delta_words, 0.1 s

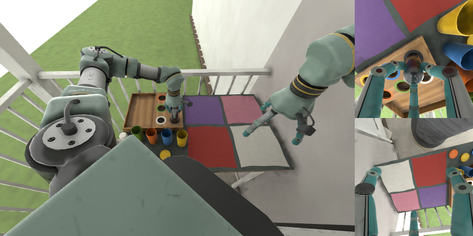R 293 361 240, 0 100 0, -75 0 66, 142, tips 0 -82 147, 71 41 147, -71 41 147. L -17 590 484, 0 100 0, 2 0 -100, 36, tips 0 25 146, 24 -13 146, -23 -13 146. Base. Head 41 53. Camera 702, 0 80 60, 100 0 0

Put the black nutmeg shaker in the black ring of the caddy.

R right 0 tipaway 0 L down 5 close 15t500488495i484510492m514510493 B500500500 E499500
